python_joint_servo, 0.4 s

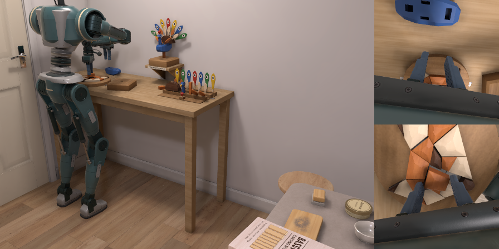R joints 72 -5 -102 95 -109 81 -19, 289 108 73, 0 0 -100, -84 -54 0, 49. L joints 65 30 -71 93 -111 97 51, 478 122 141, 0 0 -100, -12 -99 0, 31. Torso joints 478. Base. Camera -1414 -1844 643, 78 52 -36, 56 -83 0
right.servo_j([1.250, -0.079, -1.787, 1.667, -1.911, 1.420, -0.335])
right.gripper.move(0.049)
left.servo_j([1.142, 0.521, -1.246, 1.622, -1.937, 1.685, 0.899])
left.gripper.move(0.031)
torso.move(0.478)
base.move(0.000, 0.000, 0.000)

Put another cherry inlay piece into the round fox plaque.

right.servo_j([1.244, -0.075, -1.790, 1.662, -1.914, 1.415, -0.331])
right.gripper.move(0.047)
